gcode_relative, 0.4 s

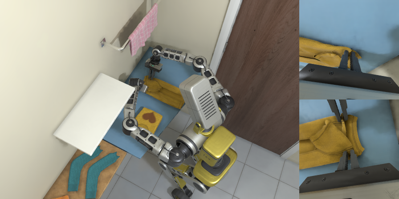R 578 -149 19, -10 40 -91, 97 26 0, 10. L 551 -37 19, 11 -41 -90, 97 26 0, 9. Base. Camera -162 640 1554, 35 -37 -86, -72 -69 0

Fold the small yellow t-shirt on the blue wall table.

T1 G91 G1 X0.3 Y-0.6 Z0.0 A0.1 B-0.1 C0.0 S6.6
T2 G91 G1 X0.4 Y0.2 Z0.1 A-0.1 B-0.2 C0.1 S5.9
